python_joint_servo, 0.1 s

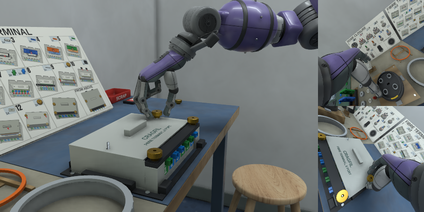R joints 29 44 -36 112 39 -59 8, 421 -157 72, 0 -2 -100, 83 56 -1, 26, tips 14 26 124, 25 67 125, 6 67 125, -10 42 57. L joints 64 91 -57 125 62 -54 43, 411 353 255, 0 0 -100, -100 0 0, 96, tips 15 12 123, 21 -106 124, 4 -106 125, -13 -107 122. Torso joints 511. Base. Camera 156 400 245, 41 -88 -25, -91 -42 -1
right.servo_j([0.510, 0.772, -0.629, 1.956, 0.687, -1.034, 0.134])
right.gripper.move(0.026)
right.move_thumb(0.014, 0.026, 0.124)
right.move_index(0.025, 0.067, 0.125)
right.move_middle(0.006, 0.067, 0.125)
right.move_ring(-0.010, 0.042, 0.057)
left.servo_j([1.117, 1.583, -1.000, 2.175, 1.075, -0.951, 0.758])
left.gripper.move(0.096)
left.move_thumb(0.015, 0.012, 0.123)
left.move_index(0.021, -0.106, 0.124)
left.move_middle(0.004, -0.106, 0.125)
left.move_ring(-0.013, -0.107, 0.122)
torso.move(0.511)
base.move(0.000, 0.000, 0.000)

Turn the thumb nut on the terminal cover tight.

right.servo_j([0.684, 0.833, -0.745, 1.782, 1.203, -0.989, -0.532])
right.move_thumb(0.015, 0.026, 0.124)
right.move_index(0.024, 0.068, 0.125)
right.move_ring(-0.010, 0.041, 0.063)
